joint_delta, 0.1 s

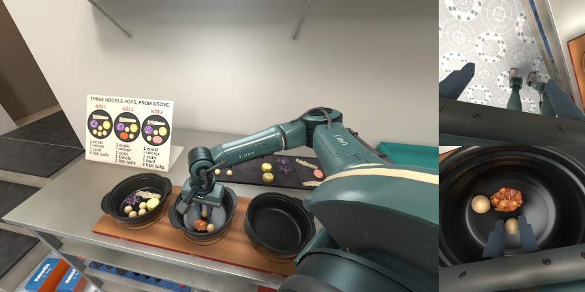R joints 80 56 -99 118 -104 77 -63, 384 -219 42, 1 0 -100, 79 61 1, 21. L joints 105 47 -94 87 -80 97 -139, 508 259 242, 0 0 -100, 0 -100 0, 110. Torso joints 380. Base. Head -38 35. Camera 98 -54 525, 65 -51 -57, -62 -79 0

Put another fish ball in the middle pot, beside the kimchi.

R500500500500500500500510 B500500500
